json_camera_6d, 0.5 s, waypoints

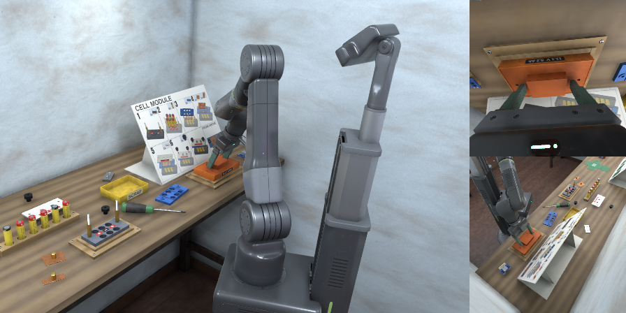R -64 17 1671, -40 72 57, -56 30 -77, 90. Base. Camera 1587, 8 -91 -41
{"arm": {"position": [-0.064, 0.017, 1.671], "rotation": [0.726, 0.626, -0.286, -0.562, 0.299, -0.771], "gripper": 0.090}, "base": [0.000, 0.000, 0.000]}

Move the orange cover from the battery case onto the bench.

{"arm": {"position": [-0.064, 0.017, 1.671], "rotation": [0.726, 0.626, -0.286, -0.562, 0.300, -0.771], "gripper": 0.068}, "base": [0.000, 0.000, 0.000]}
